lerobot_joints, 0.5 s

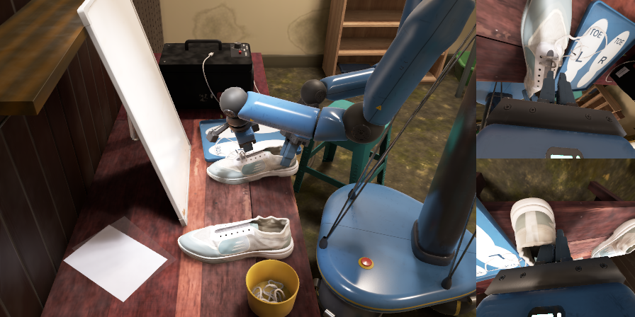R joints -39 -5 95 9 -64 3, 384 72 57, 24 38 -89, -58 79 18, 9. L joints -3 12 84 27 -96 -142, 497 91 106, -5 -45 -89, 53 -76 36, 11. Torso joints 497. Base. Camera 239 1090 825, 22 -77 -60, -96 -28 1
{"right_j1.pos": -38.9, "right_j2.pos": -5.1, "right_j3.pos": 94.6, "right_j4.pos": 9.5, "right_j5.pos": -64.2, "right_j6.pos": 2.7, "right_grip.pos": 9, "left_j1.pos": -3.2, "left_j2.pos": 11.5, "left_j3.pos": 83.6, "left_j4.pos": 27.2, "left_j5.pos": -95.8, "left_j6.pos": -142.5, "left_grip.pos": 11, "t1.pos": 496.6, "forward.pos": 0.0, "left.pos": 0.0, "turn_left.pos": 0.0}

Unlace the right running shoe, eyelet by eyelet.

{"right_j1.pos": -39.0, "right_j2.pos": -5.1, "right_j3.pos": 94.1, "right_j4.pos": 9.4, "right_j5.pos": -63.9, "right_j6.pos": 2.6, "right_grip.pos": 0, "left_j1.pos": -1.0, "left_j2.pos": 7.8, "left_j3.pos": 83.9, "left_j4.pos": 27.1, "left_j5.pos": -93.8, "left_j6.pos": -145.9, "left_grip.pos": 11, "t1.pos": 496.3, "forward.pos": 0.0, "left.pos": -0.1, "turn_left.pos": 0.0}
